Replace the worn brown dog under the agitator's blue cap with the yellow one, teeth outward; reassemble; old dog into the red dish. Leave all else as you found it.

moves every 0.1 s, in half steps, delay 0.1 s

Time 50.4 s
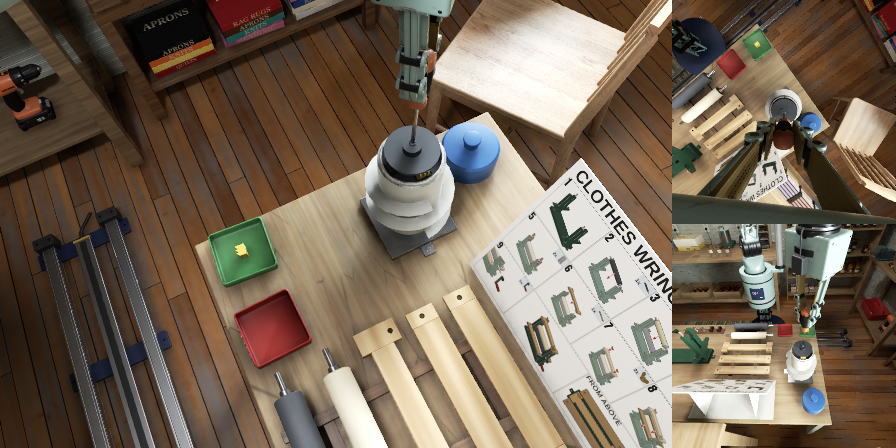C565 R516649370500600500527500596031e440531286

R501506502500418500500
R501506502500418500500
R498506501500418500500
R498506501500418500500
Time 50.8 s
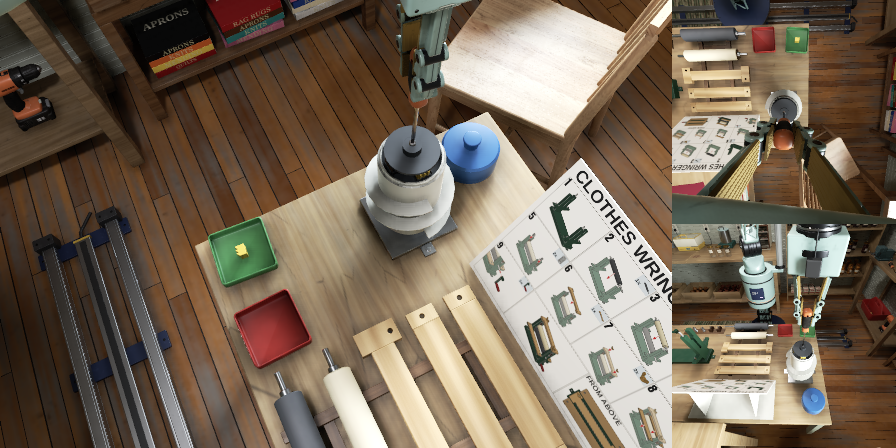C565 R516649371500600500466500594031e440532286

R498506501500416500500
R500506500500416500500
R500506500500418500500
R501506502500418500500
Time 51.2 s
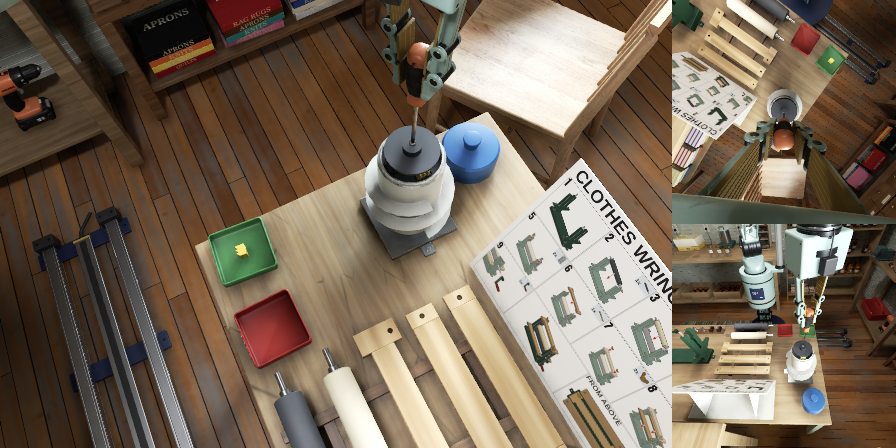C565 R516649371500600500413500550031e440531286

R498506501500416500500
R498506501499418498500
R498506501499418498500
R500506500500418500500
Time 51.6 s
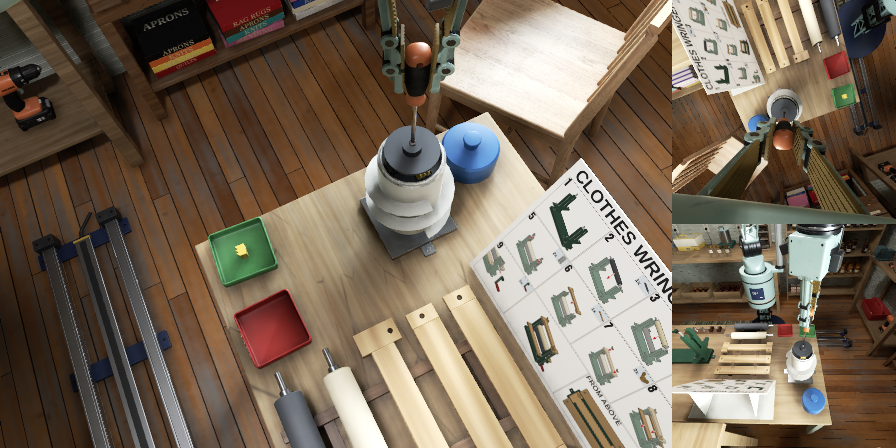C565 R515649371500600500400500499031e440531286

R500506500500416500500
R500506500500416500500
R498506501499418498500
R500506500500418500500
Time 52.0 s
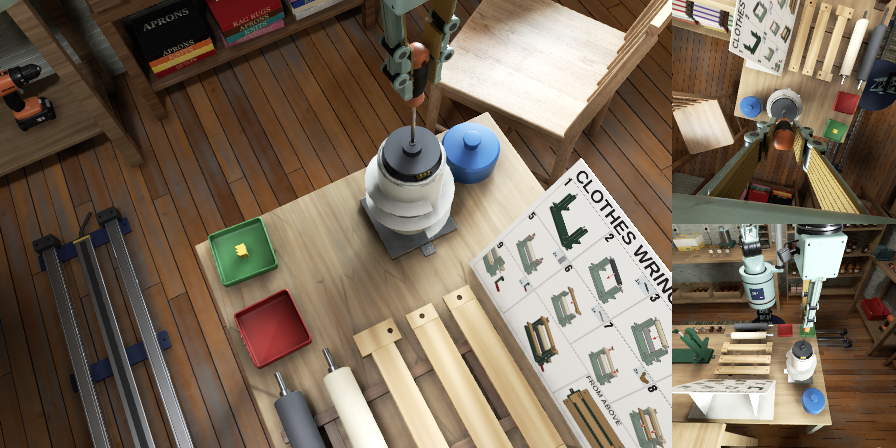C565 R515649371500600500424500435031e440531286

R499506498500418500500
R500506500500418500500
R500506500500418500500
R500506500500416500500
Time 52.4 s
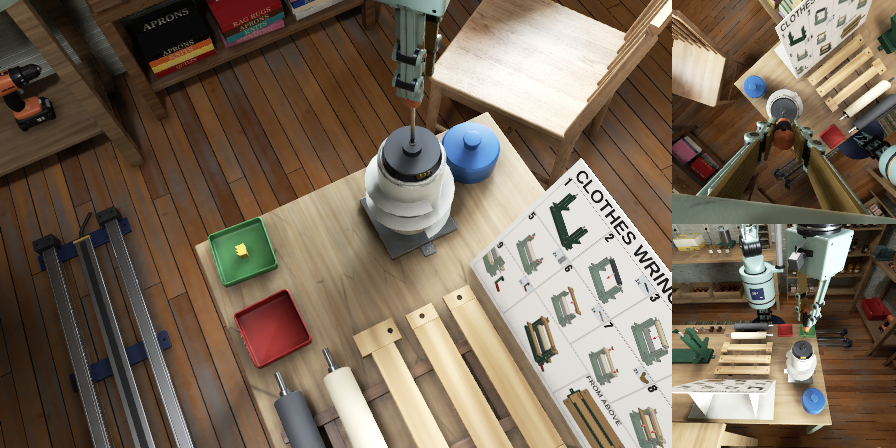C565 R515649371500600500475500403031e440531286

R500506500500416500500
R499506498502418499500
R500506500500418500500
R500506500500432500500
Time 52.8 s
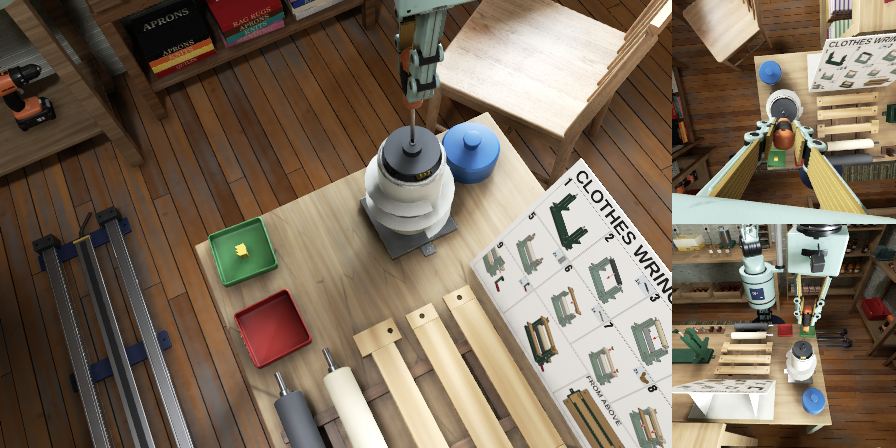C565 R515649370500600500529500404031e440531286

R500506500500466500500
R500506500502490499500
hold
hold
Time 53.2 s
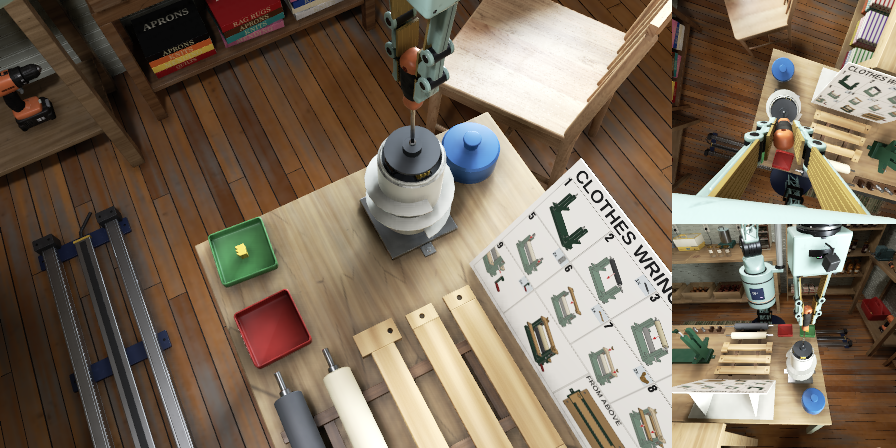C565 R515649370500600500556500417031e440531286

R500498500
R500492500500504500500
R500492500500534500500
R501496502500566500500
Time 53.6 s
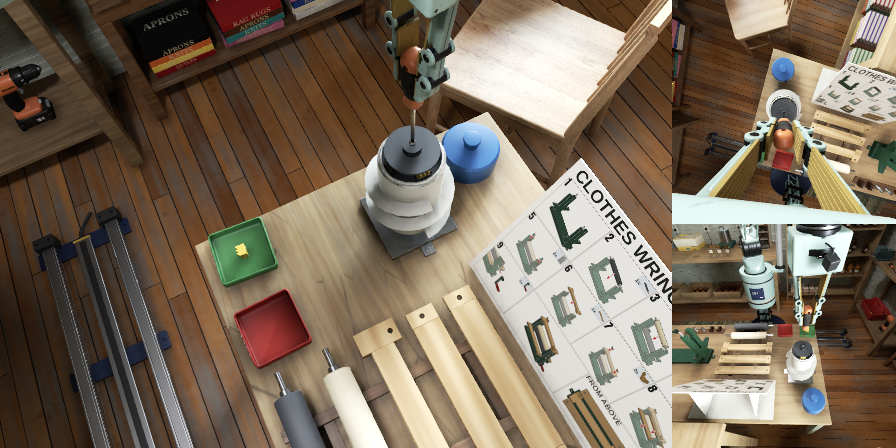C565 R515648370500600500553500415031e440531286

R499498503500578500500
R498500501500580500500
R500500500500580500500
R501500502500580500500
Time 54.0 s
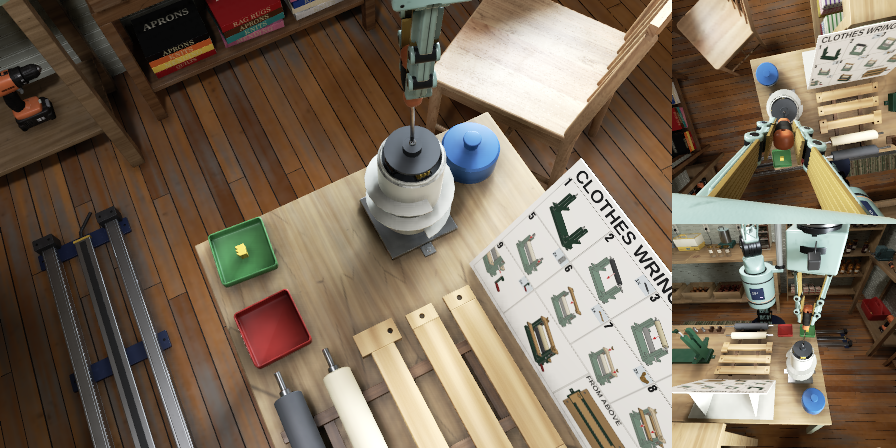C565 R515648371500600500504500400031e440531286

R501498502500580500500
R501500502500580500500
R500500500500580500500
R500500500500580500500
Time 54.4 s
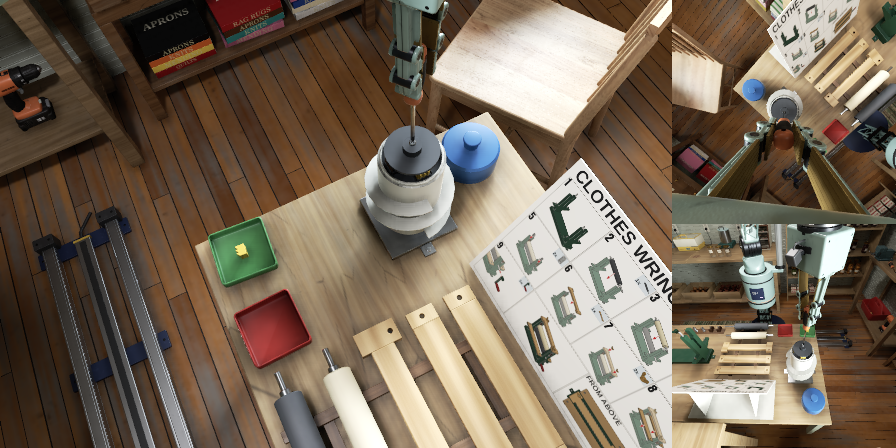C565 R515648371500600500439500421031e440531286

R500498500500580500500
R503498501500580500500
R503500501500580500500
R500500500500580500500
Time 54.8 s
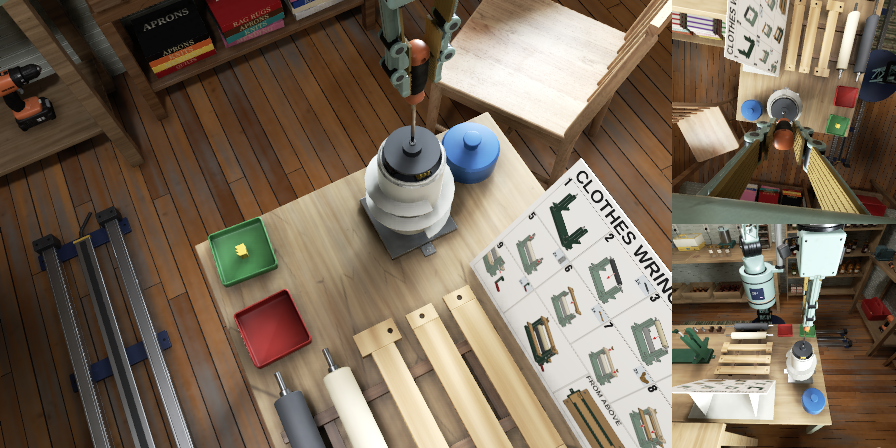C565 R515648371500600500405500470031e440531286

R500500500500580500500
R500500500500582500500
R502500499500582500500
R502500499500580500500
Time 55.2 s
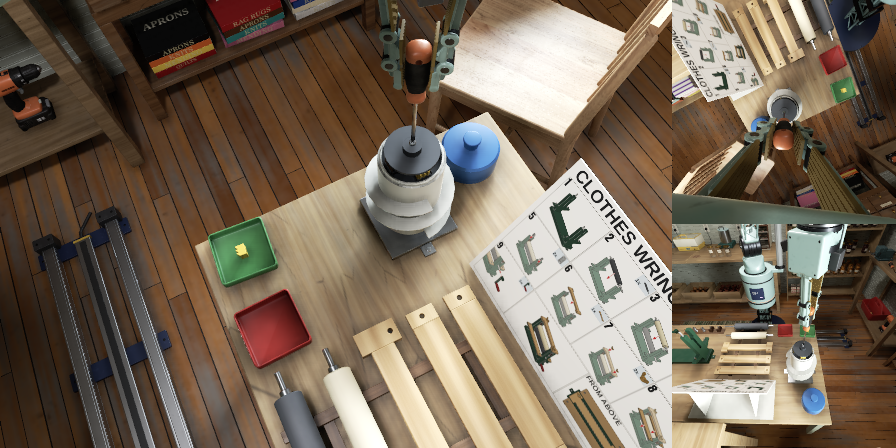C565 R516648371500600500405500531031e440531286

R502500499500580500500
R500500500500580500500
R500500500500580500500
R500498500500580500500
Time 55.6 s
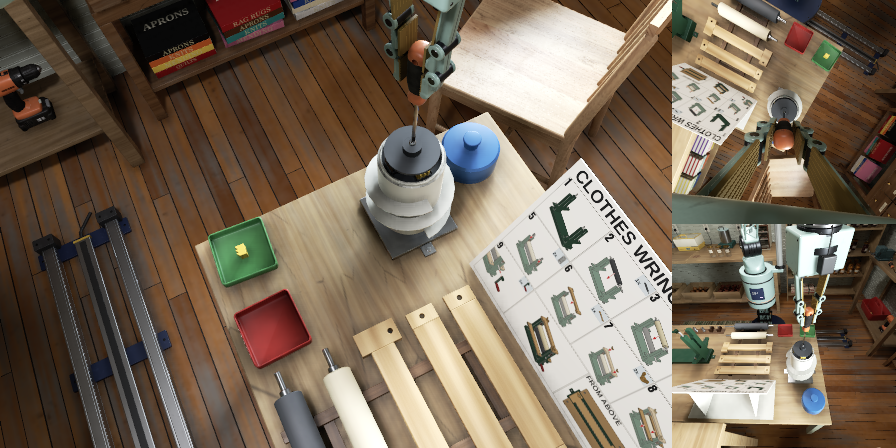C565 R516648371500600500434500575031e440531286

R499500498500580500500
R499500498500580500500
R502500499500582500500
R502498499500580500500
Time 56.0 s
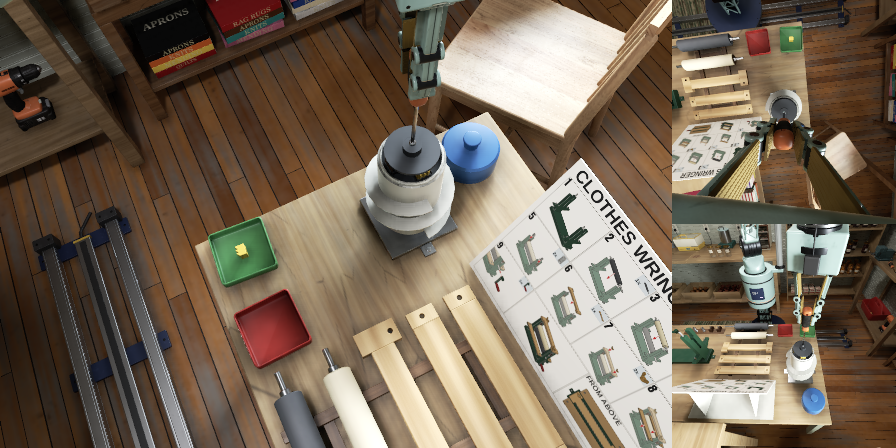C565 R516648371500600500490500599031e440531286

R499500498500580500500
R497500499502580499500
R500500500502580499500
R499498498500580500500
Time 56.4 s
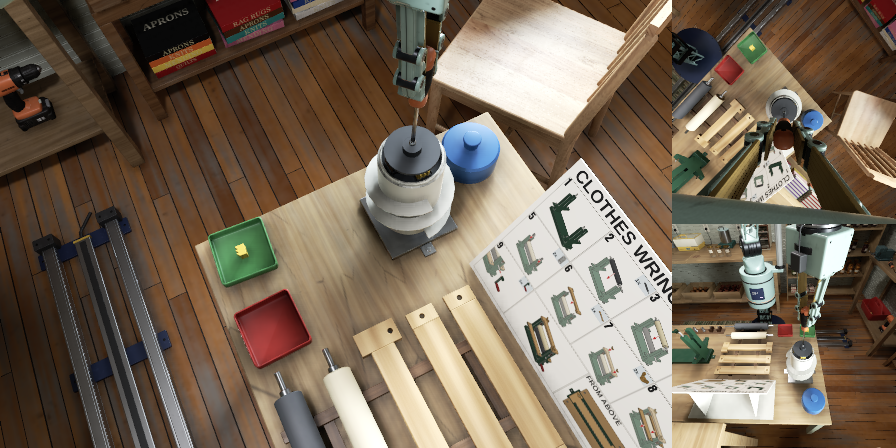C565 R516648370500600500556500583031e440531286

R499502498501570502500
R498508501500540500500
R500512500500502500500
R501508502500460500500
